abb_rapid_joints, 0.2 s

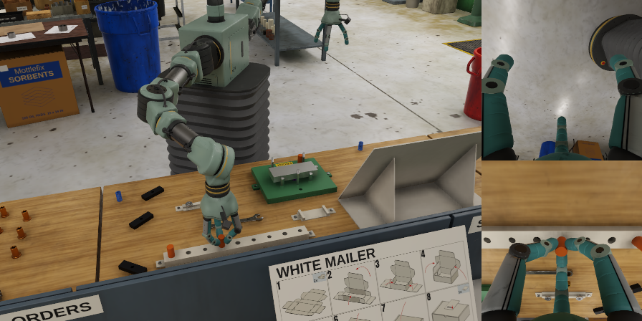R joints 96 87 -109 63 -112 94 -58, 325 -723 50, 0 0 -100, -100 -8 0, 13, tips 0 -15 146, 12 7 146, -13 8 146. L joints -10 120 5 106 -89 91 -100, 375 475 235, 0 0 -100, 0 -100 0, 142, tips 0 82 147, 71 -41 147, -71 -41 147. Torso joints 370. Base. Camera 684 -1477 788, -31 80 -52, 94 35 -3
T_ROB_R: MoveAbsJ [96.5,87.2,-109.3,63.1,-112.0,94.1,-57.9], vmax, fine, tool0;
T_ROB_R: g_MoveTo 13.0;
T_ROB_R: Set_thumb [0.0,-14.7,146.2];
T_ROB_R: Set_index [11.6,7.2,146.4];
T_ROB_R: Set_middle [-13.1,7.6,145.9];
T_ROB_L: MoveAbsJ [-10.3,120.4,5.4,106.0,-89.4,91.3,-100.1], vmax, fine, tool0;
T_ROB_L: g_MoveTo 142.1;
T_ROB_L: Set_thumb [0.0,82.0,146.6];
T_ROB_L: Set_index [71.1,-41.0,146.5];
T_ROB_L: Set_middle [-71.1,-41.0,146.5];
Set_torso [369.9];
Set_base [0.0,0.0,0.0];

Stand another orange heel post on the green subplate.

T_ROB_R: g_MoveTo 0.0;
T_ROB_R: Set_thumb [0.0,-7.8,143.0];
T_ROB_R: Set_index [1.4,1.4,140.8];
T_ROB_R: Set_middle [-4.4,2.9,141.2];
Set_base [-0.1,0.1,0.0];
